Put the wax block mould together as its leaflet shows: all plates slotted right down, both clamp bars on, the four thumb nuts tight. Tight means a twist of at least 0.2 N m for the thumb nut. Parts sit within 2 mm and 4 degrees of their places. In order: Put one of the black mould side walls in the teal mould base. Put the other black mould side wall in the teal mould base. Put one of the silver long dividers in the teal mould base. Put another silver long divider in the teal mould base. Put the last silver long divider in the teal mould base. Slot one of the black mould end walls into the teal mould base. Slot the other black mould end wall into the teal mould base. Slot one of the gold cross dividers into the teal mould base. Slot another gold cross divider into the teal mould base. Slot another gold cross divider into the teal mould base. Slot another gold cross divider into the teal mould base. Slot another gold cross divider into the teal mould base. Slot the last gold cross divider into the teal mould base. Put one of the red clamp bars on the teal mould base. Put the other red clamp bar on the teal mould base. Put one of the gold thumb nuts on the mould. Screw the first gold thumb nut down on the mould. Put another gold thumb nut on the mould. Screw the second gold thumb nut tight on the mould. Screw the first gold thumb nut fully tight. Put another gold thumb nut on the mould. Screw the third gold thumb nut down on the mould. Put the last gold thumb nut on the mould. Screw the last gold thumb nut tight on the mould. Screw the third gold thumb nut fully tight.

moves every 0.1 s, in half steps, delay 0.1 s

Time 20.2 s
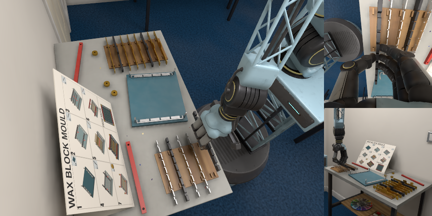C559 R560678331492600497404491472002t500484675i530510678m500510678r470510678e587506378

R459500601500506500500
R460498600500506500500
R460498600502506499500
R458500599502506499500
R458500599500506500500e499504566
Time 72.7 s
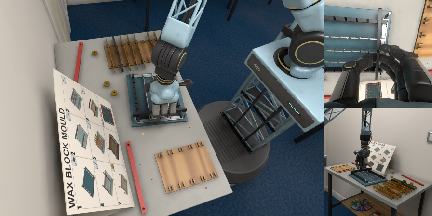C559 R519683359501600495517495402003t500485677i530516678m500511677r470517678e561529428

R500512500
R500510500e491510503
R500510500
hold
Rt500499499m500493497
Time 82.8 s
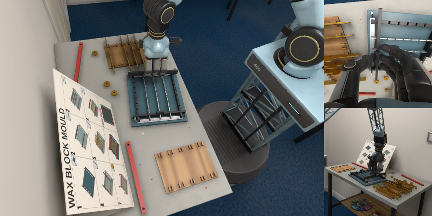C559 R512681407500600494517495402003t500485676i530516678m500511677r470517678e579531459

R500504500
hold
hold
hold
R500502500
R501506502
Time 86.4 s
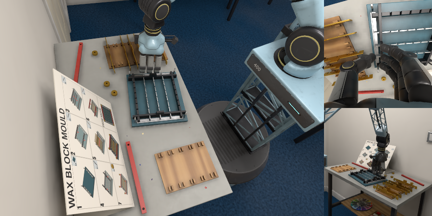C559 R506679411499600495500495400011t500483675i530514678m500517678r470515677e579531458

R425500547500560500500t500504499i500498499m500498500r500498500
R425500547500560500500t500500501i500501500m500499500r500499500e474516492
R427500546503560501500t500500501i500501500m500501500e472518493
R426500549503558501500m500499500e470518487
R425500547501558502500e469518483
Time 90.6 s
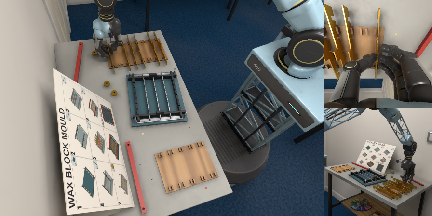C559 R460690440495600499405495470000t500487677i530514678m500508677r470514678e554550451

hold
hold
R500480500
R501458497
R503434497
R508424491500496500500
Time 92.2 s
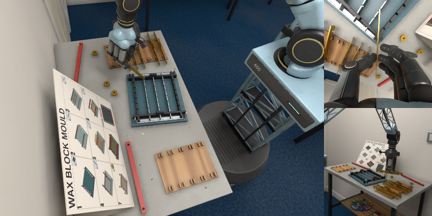C559 R483674410496600497437495423000t500487676i530514678m500508676r470514678e569530445

R558498429499458498500e508488491
R559498425499458498500e507488489
R559500425497460499500
R559500427497460499500
R560498429500458500500
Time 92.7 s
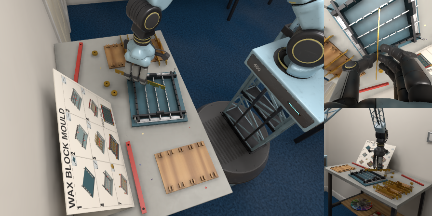C559 R499674390498600495470495405000t500487676i530514678m500508676r470514678e571527442

R559498427500458500500
R558498427499460498500e494498487
R554502435499462498500
R542512450497470499500
R526522466497482499500
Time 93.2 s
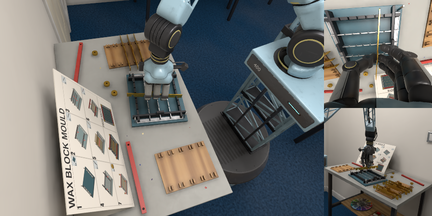C559 R515674371500600495508495400000t500487676i530514678m500508676r470514678e570524436

R514528485499492498500
R504526494
R502518499500500500500
R500510500
R500506500
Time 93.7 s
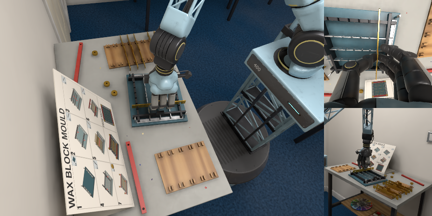C559 R518680367501600495517495402000t500487676i530514678m500508676r470514678e565527434

hold
hold
R500500500
hold
hold
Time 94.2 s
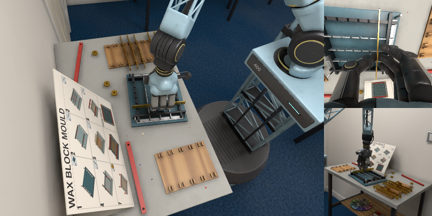C559 R518682366501600495517495402000t500487676i530514678m500508676r470514678e565528433

R500502500
R502506499500502500500
R502510499
R502512499
R499512498
R499514498
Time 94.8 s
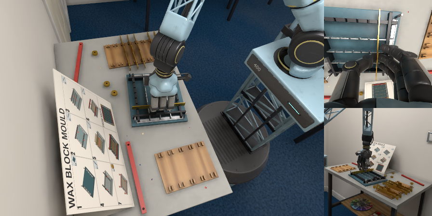C559 R519684366501600495516495401000t500487676i530514678m500508676r470514678e563529433

R500512500
R500510500
R500506500
hold
Rt500501500m500497499
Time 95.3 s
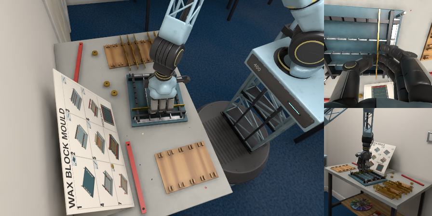C559 R518687366501600495516495401000t500487676i530514678m500508676r470514678e561530432

Rm500495498
Rt500495500m500504500
Rt500492500m500508501
Rt500490499m500509501
Rt500490499m500511503
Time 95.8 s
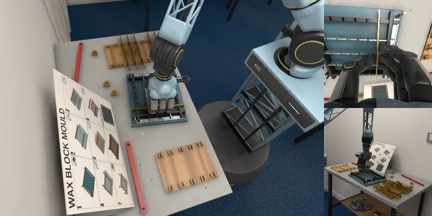C559 R518687366501600495516495401003t500484676i530514678m500510676r470514678e561530432

Rt500494500m500512504
Rt500501500m500511504
Rt500505501m500510504
Rt500506500
Rt500505500m500508503
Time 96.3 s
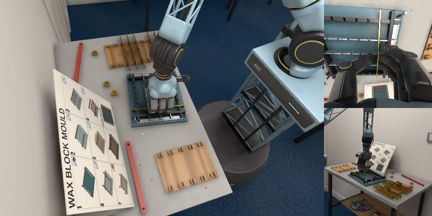C559 R518687367501600495516495401013t500478675i530514678m500514677r470514678e562530432

Rt500504500m500508503
Rt500502500
Rm500507503
hold
R501500497m500501501
R500484500t500501500i500499500m500502501e509494508
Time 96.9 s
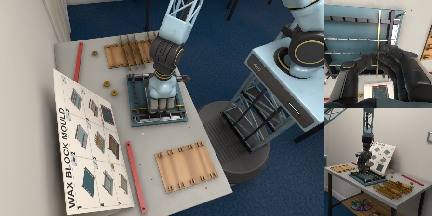C559 R518686367501600495516495401007t500483675i530514678m500513677r470514678e562530432

R498468505500502500500t500504498i500498499m500501500r500498499e522486514
R489462523500512500500t500505498i500497499m500499499r500497499e529480517
R478466541500522500500e532482521
R468480560500532500500t500497502i500502501m500501501r500502501e526488525
R462494574500540500500t500499501i500501501m500500501r500501501e520496527
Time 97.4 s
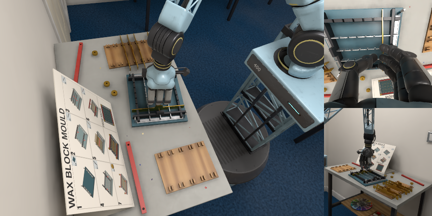C559 R515679373500600495505495400003t500487674i530512677m500513677r470511677e567526436

R460500579500542500500t500497502i500502501m500501501r500502501e515500526
R458500580500542500500e512502523
R458500582502540499500e512502521
R460500579502540499500e509504520
R460500579501542502500e508504518
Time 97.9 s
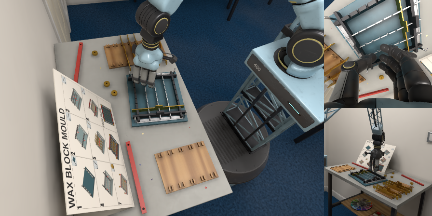C559 R504679394499600495467495406007t500484676i530514678m500514678r470513678e572526443

R457500578501542502500
R458500580500540500500
R460500579502540499500
R460500579503542501500
R459500578501542502500e498512518
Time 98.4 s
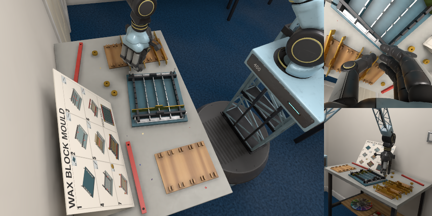C559 R493679416497600496433495426007t500484676i530514678m500514678r470513678e573528448

R458500580500540500500e497516522
R458500582500540500500e493518517
R459500578503540501500e493516511
R462500574503538501500
R470508561500532500500
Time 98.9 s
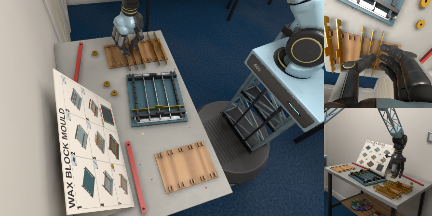C559 R482679437496600498411495456007t500484676i530514678m500514678r470513678e571533453

R478514541501524502500
R489518523503514501500
R494516508
R497514503
R500510500
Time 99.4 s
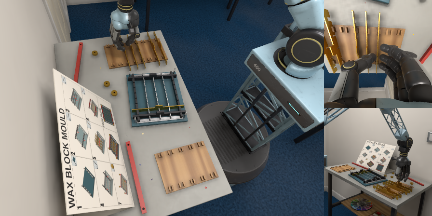C559 R478682446495600499405495470007t500484676i530514678m500514678r470513678e568537454

hold
R499502498
R500502500
hold
hold
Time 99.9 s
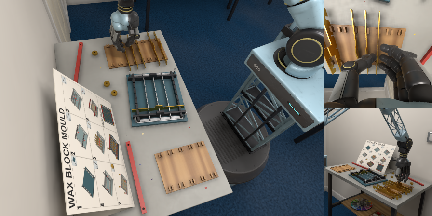C559 R478684446495600499405495470007t500484676i530514678m500514678r470513678e567537454

hold
R499512498
R499522498
R498526501
R501520502
R500514500
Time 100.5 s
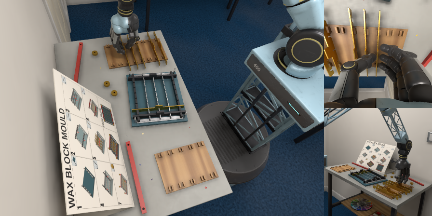C559 R478687445495600499405495470007t500484676i530514678m500514678r470513678e566539454

R500508500
R500504500
R502502499
hold
hold
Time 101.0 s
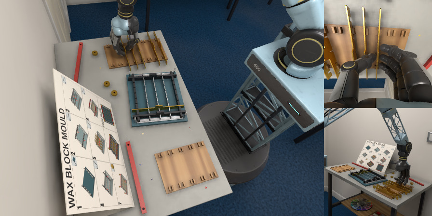C559 R478690445495600499405495470007t500484676i530514678m500514678r470513678e565541454

hold
R500500500t500503500m500492497
hold
Rt500503500
Rt500503500m500495499
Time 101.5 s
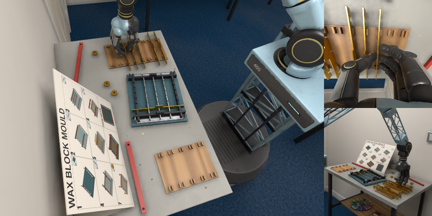C559 R478690445495600499405495470001t500485676i530514678m500509676r470513678e565541454

Rt500505499m500493498
Rt500506499m500490497
Rt500507498m500488495
Rt500508497m500488494
Rt500508496
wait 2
R500480500
R500458500
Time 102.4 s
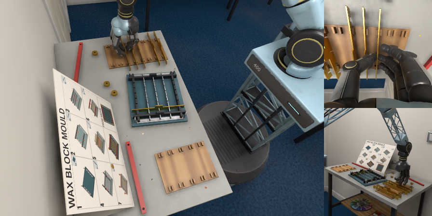C559 R478690445495600499405495470000t500487676i530514678m500508676r470513678e565541454

R501434497e529468498
R507424489500496500500e535462497
R519442468500482500500
R532470445499466498500
R539490428499456498500
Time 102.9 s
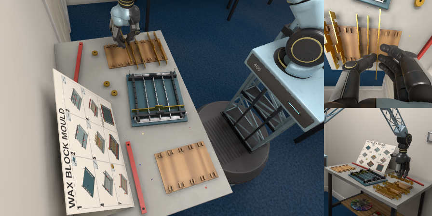C559 R480675442494600499407494464000t500487676i530514678m500508676r470513678e572532453

R543496422500454500500
R546498419500454500500e512486492
R545500417499454498500
R545500421499454498500
R544498419497454499500
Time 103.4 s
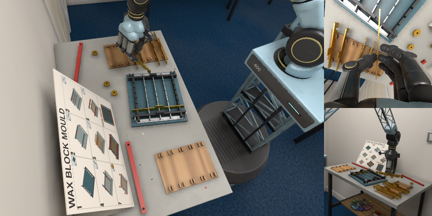C559 R491674422496600497429495429000t500487676i530514678m500508676r470513678e576527449

R546498419497454499500
R544500419500454500500e499494492
R544500419500454500500e497496491
R546500419499454498500
R547500421499454498500
